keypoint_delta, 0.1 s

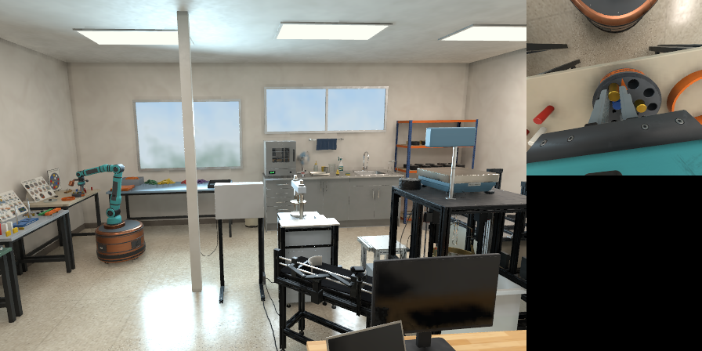R -2427 824 4040, 0 100 0, 14 0 -99, 19. Base. Camera 897, 0 16 99, 100 1 0

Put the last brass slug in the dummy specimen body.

R500516501501500492499500504 B500500500
